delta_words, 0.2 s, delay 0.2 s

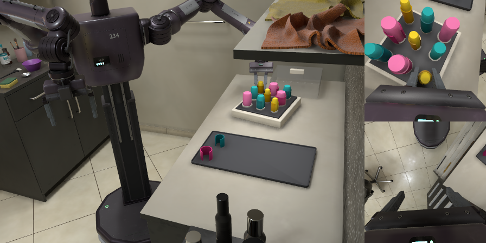R -363 452 875, 0 100 0, 97 0 25, 110. L 322 697 1505, -11 88 -47, -97 0 23, 32. Base. Camera 780, -4 49 87, 100 9 0

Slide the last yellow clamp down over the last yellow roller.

R right 0 L down 1 open 11
